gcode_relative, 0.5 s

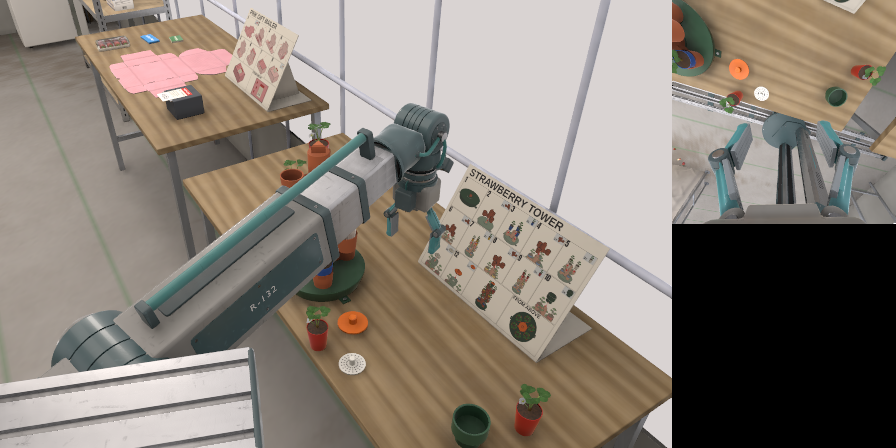R 386 -459 1066, 0 0 -100, -75 -67 0, 77. Base. Camera -430 -174 1729, 79 -14 -59, -18 -98 -2

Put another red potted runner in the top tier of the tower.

G91 G1 X40.0 Y69.7 Z-91.2 A0.2 B-0.2 C1.0 S77.5
